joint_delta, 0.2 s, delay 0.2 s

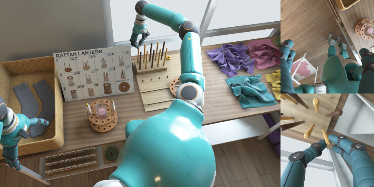R joints 91 81 -88 63 115 -85 -77, 507 -490 205, -6 16 -99, 25 96 14, 5, tips 0 -9 146, 12 10 148, -12 17 147. L joints 129 87 -70 107 -50 115 -15, 327 273 496, 0 -1 -100, 27 -96 1, 126, tips 0 75 145, 12 -74 147, -12 -74 147. Torso joints 469. Base. Camera -57 245 1162, 30 -42 -85, -78 -63 4

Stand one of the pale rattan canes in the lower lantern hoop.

R539508519488490441506495t500506498i500492497m500500500 B500500500
